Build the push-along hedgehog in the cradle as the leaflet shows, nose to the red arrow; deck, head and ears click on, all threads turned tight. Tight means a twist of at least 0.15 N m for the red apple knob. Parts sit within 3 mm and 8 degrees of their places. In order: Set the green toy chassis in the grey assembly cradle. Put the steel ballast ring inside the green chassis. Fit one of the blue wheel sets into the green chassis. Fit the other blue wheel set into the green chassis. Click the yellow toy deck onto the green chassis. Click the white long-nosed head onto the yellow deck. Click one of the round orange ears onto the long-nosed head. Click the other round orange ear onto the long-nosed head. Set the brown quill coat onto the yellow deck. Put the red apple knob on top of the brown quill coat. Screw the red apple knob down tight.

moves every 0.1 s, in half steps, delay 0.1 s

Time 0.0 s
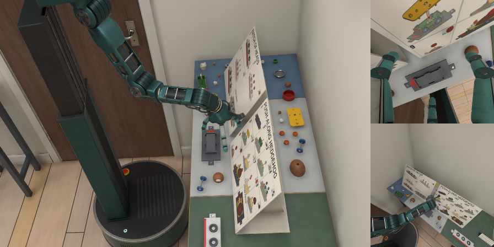C546 R498823540504600491418498443148t500416653i573542653m427542653e423771567

hold
R495498509499500492500t500506500i495497500m505497500
R488494519498502482500t500512500i490494500m510494500
R472488541497502472500t500511500i490494500m510494500
R458482563499500466500t500509500i491495500m509495500
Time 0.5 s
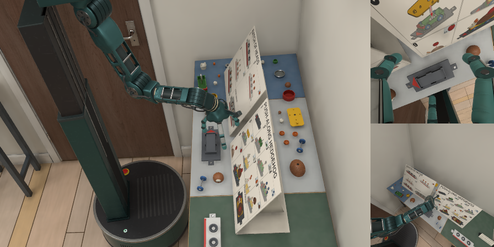C546 R496822543512599490418504444134t500425653i565538653m435538653e419772569

R444476584503498470500t500506500i491495500m509495500
R437474597506498481500t500505500i491495500m509495500
R436476603507496493500t500505500i491495500m509495500
R438480603508492501500t500507500i491495500m509495500
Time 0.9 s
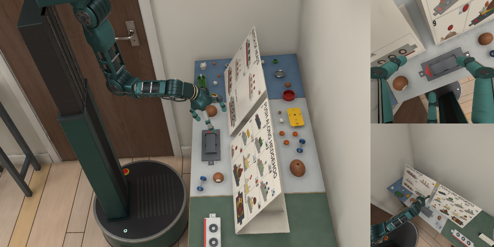C546 R485817561529595492420520443112t500433653i555531653m446531653e398777581

R452484599508490503500t500508500i491495500m509495500
R471488593508490501500t500508500i490494500m510494500
R486490598508488501500t500508500i496498500m504498500
R491492611508484501500t500508500i496498500m504498500
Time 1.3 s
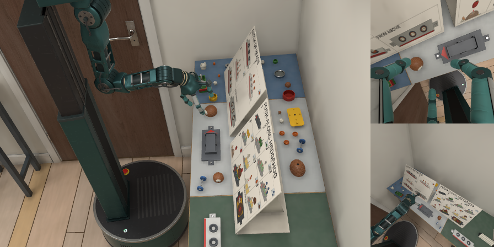C546 R477814581529596499424522439089t500443653i544525653m456525653e385777586

R486496622508480501500t500508500i497498500m503498500
R478500625508476501500t500499500i499500500m501500500
R468502622508474501500t500502499i494496499m506496499
R458504621506474503500t500503500i499499500m501499500
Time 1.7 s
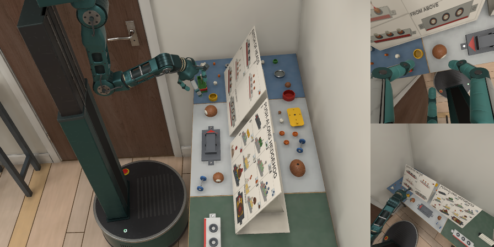C546 R473813606527596507433524430081t500448653i541524653m459524653e382776582

R449506616505474506500t500503499i497498499m503498499
R445508608501474512500t500507499i494496499m506496499
R443510588498476516500t500502500i501501500m499501500
R446510566494480519500
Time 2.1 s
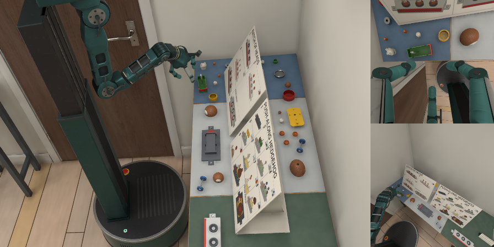C546 R462814629520597512446522419069t500454652i536521652m464521652e383776578

R443508532492486517500
R436506499491492515500
R435504478493496511500
R445502471495498507500
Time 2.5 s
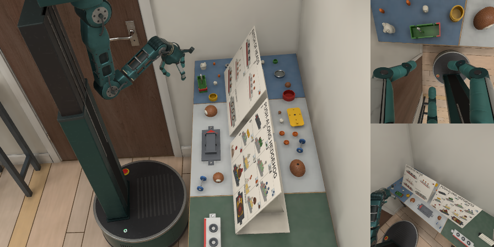C546 R449816634508599508451511413075t500453652i540523652m460523652e385777577

R464500480496500504500
R485500491
hold
hold
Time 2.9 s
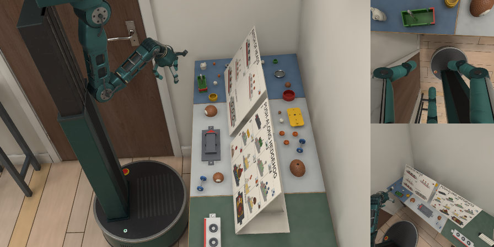C546 R443816630506600506451508413075t500453652i540523652m460523652e380776573

hold
B505500501
R498500498 B516500505
B532500510
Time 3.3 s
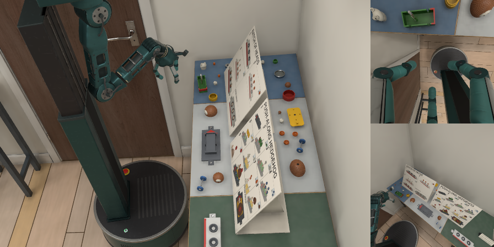C546 R444816630506600506451508413075t500453652i540523652m460523652e381776573

B546501515
B556501518
B559501518
B557501517
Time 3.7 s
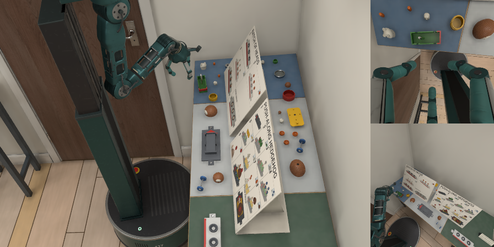C546 R461816636506600506455508411075t500453652i540523652m460523652e398775575

B549501516
B537500512
B521500505
hold
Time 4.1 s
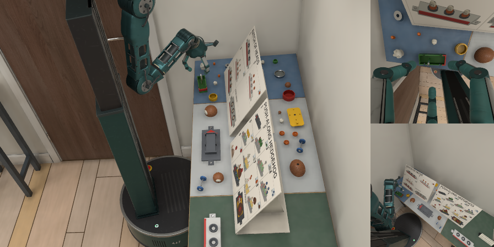C546 R478816642505600506458508409075t500453652i540523652m460523652e418776579

hold
hold
hold
hold
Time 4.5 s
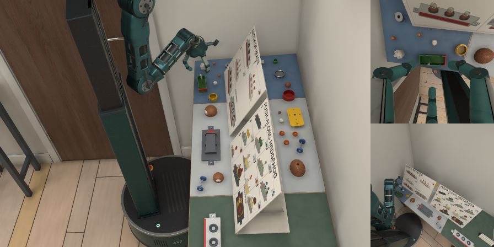C546 R477816641506600506459508409075t500453652i540523652m460523652e420776579

hold
R506512506496500504500
R506524510492502506500
R504544508490502508500
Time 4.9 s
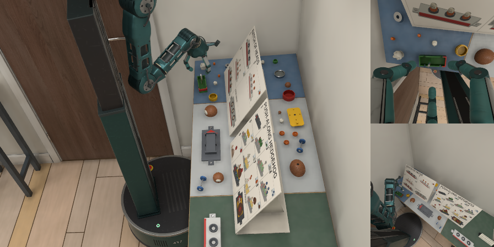C546 R479818642504600504458506409075t500453652i540523652m460523652e421776579

R502560504492502506500
R500568502496502504500
R500566500
R498564498
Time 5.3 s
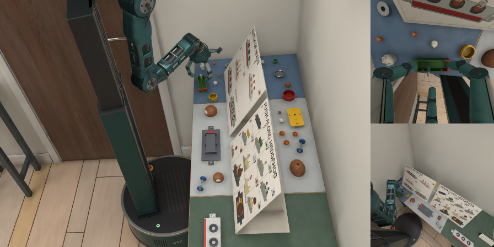C546 R479830643500600499457499410075t500453652i540523652m460523652e424776582

R498560498
R498552498
R500540500
R502522500
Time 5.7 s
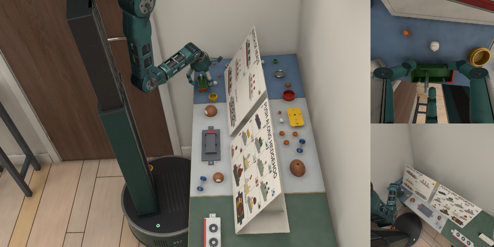C546 R478842643500600500457499410075t500453652i540523652m460523652e424776582

R502508500
hold
hold
hold
Rt500506500i495497500m505497500
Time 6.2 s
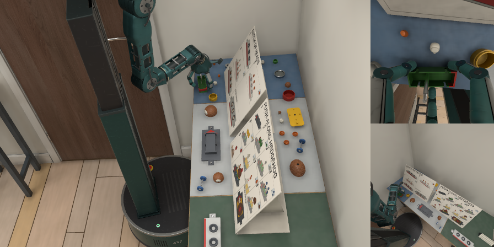C546 R479844643500600500457500410075t500453652i540523652m460523652e424776582

Rt500511500i490494500m510494500
Rt500512500i490494500m510494500
Rt500512500i489494500m511494500
Rt500502499i498499499m502499499
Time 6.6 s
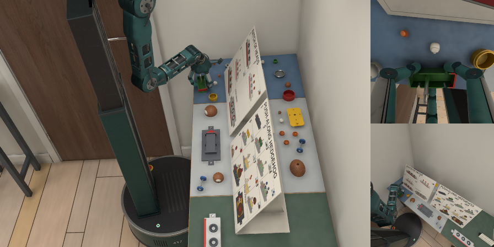C546 R479844643500600500457500410055t500464653i531518653m468518653e424776582

Rt500503498i495497498m506496497
Rt500506498i492496497m511494496
Rt500507498i491495497m512493496
R500492500500496500500
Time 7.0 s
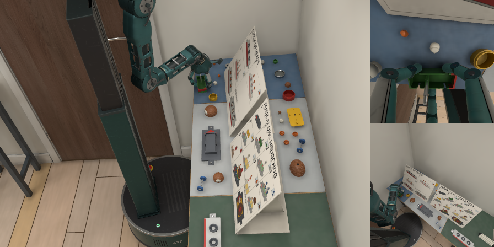C546 R479844643500600500457500410051t500467652i528516652m469518652e424776582

R504476500500492500500
R510464500504480494500t500504499i493497498m511493497
R516458500510464486500i493497498
R518462500516450478500i493497498
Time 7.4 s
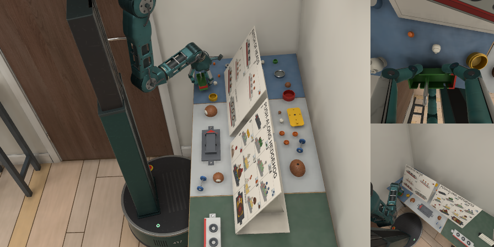C546 R480838643503600502466503406050t500468651i528516652m469518652e423776582

R520468502520442470500i493497498m512493496
R522474504519436464500i493497498
R528478502515434458500i492497498
R534478499509432454500i492498498
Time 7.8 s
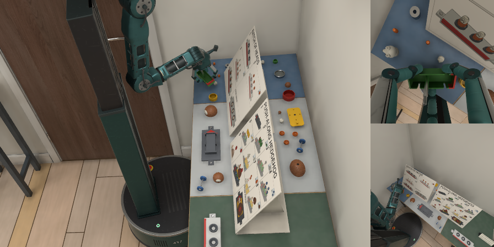C546 R485832644520596519510518402050t500468651i528516652m469518652e418776582

R534480497499430454500i492498498
R532480495491430456500i492498498
R526482496483430460500i492498498
R522480496477430460500i492499498
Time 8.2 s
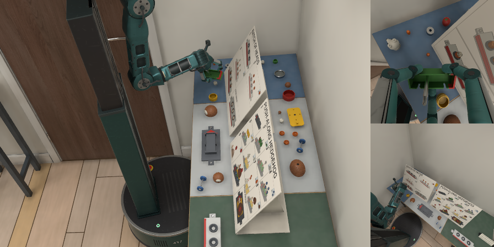C546 R492828643537587533560506420050t500468651i528516652m469518652e419776585

R520480496473432460500i492499498
R518480494471432462500i492499498
R516478494469434462500i492499498
R516478494469434462500i492499498
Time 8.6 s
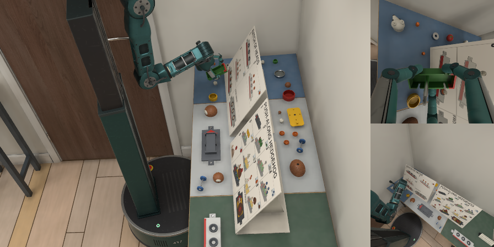C546 R496823642543582537587473459050t500468651i528516652m469518652e425777587

R514478492467436463500i492499498
R514478490465436461500i492500498
R514476488463436461500i492500498
R512476486463438463500t500503499i492500498
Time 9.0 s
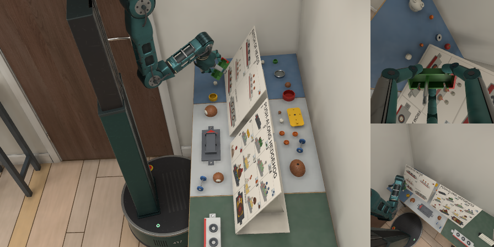C546 R499819640548578540583445510050t500468651i528516652m469518652e429777588

R510476486461438463500i492500498
R510478482459438463500i492500498
R510478474455440465500i492500498
R513476456452444471500i492500498
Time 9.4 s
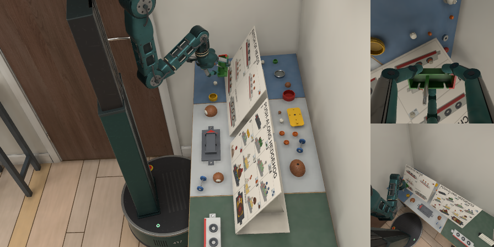C546 R501814637550576540550436558050t500468651i528516652m469518652e429777588

R521476430446452477500i492501498
R525480406446466485500i492501498
R522486390454482493500i492501498m512492496
R516496380460498501500i492501498
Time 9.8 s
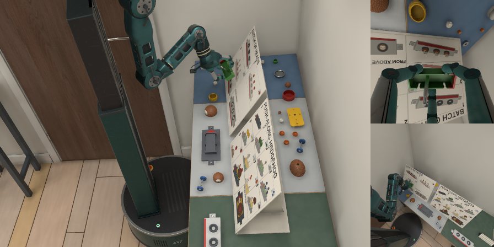C546 R505810621551582527520458589050t500468651i528516651m469518652e428777587

R510510372464510507500i492501498
R500524372468516513500i492501498
R492534376472518516500i492501498
R484538380476518518500i492501498
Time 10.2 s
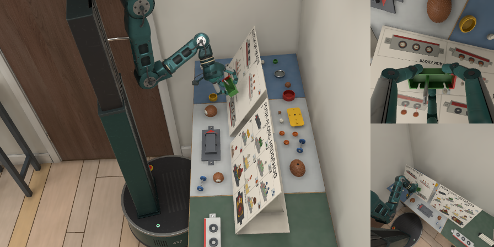C546 R506812595546589505526482595050t500468651i528516651m469518652e425777588

R480540384482518518500i492501498
R472540388488516520500i492501498
R466542391492512524500i492501498
R460544397498510530500i492501498
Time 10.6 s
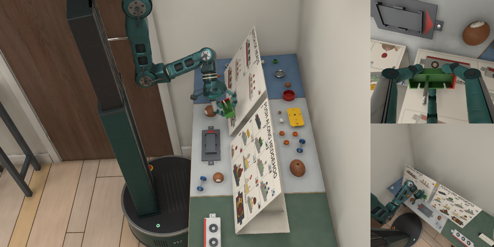C546 R501821571532594491537496593050t500468651i528516651m469518652e424777590

R454544405507510536500i492501498
R451542423511510534500i492502498m512492496
R451536445512510528500i492502498m512492496
R449532463512514520500i492502499m512492496
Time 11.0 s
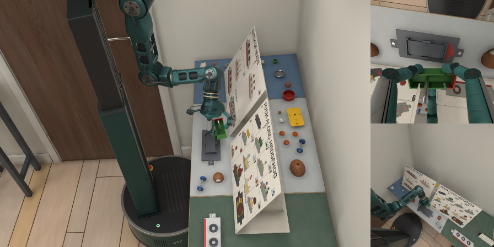C546 R491829553509599494543501590050t500468651i528516651m469518652e430777591

R450530475510520514500i492501499m512492496
R460528485506518508500i492501499m512492496
R480522492i492501498m512492496
R496516498i492501498m512492496
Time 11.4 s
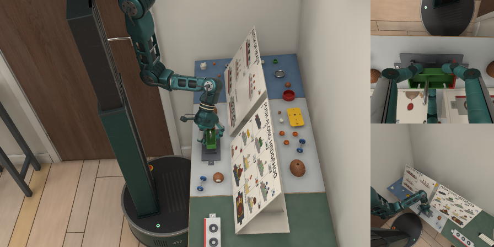C546 R482835548500600501553499585050t500468651i528516652m469518652e432777591

Ri492501498m512492496
Ri492502498m512492496
Ri492502498m512492496
Ri492502498m512492496
Ri492502499m512492496
